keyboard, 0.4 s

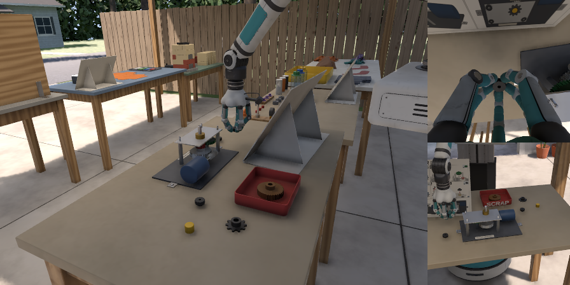R 73 364 1055, -1 100 0, -100 -1 0, 21, tips 0 -17 146, 18 -6 146, 11 16 146, -11 15 146, -17 -6 146. Camera 438, -1 37 93, 100 3 0

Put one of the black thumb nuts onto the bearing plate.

> a39 r52 s38 q22 x15
